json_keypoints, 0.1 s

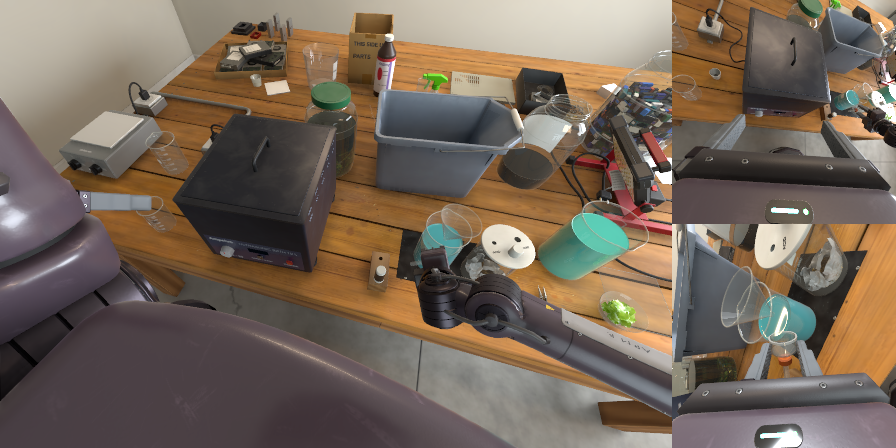R 485 -44 156, 75 3 -66, -55 -53 -64, 37. L 205 438 418, 67 -11 -73, 15 -95 29, 110. Base. Camera 118 33 729, 51 25 -82, 44 -90 0
{"right": {"points": [395.1, -48.3, 235.2, 500.4, -29.2, 173.9, 469.2, -59.7, 137.2]}, "left": {"points": [124.9, 451.6, 505.6, 215.5, 376.7, 436.3, 195.5, 499.7, 399.2]}, "base": [0.0, 0.0, 0.000]}

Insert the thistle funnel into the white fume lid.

{"right": {"points": [392.9, -53.7, 242.7, 500.1, -41.3, 185.0, 476.9, -72.0, 155.6]}, "left": {"points": [125.0, 451.5, 505.6, 215.6, 376.7, 436.2, 195.6, 499.7, 399.2]}}
